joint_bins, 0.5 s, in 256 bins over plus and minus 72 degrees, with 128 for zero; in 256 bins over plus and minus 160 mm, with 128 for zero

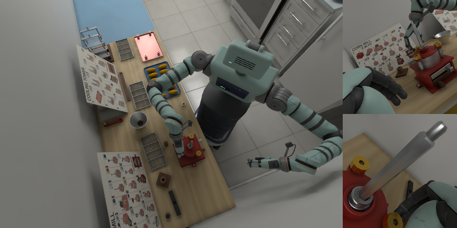R joints 85 46 -43 97 99 -95 50, 587 -59 143, 0 0 -100, 75 66 -1, 27, tips 14 18 104, 14 58 105, 3 56 106. L joints 15 87 19 119 140 -69 15, 440 269 181, -6 -42 -91, -75 62 -24, 32, tips 13 -17 105, 18 -61 106, 3 -62 105. Torso joints 149. Base. Camera 743 22 1047, -31 -24 -92, -55 83 -3

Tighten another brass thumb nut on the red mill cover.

133 112 138 83 188 97 28 107 128 129 128 131 129 128 129 129 128 128 128 128 128 128 128 128 102 128 128 128 128 128 128 128 128 128 127 128 128 128
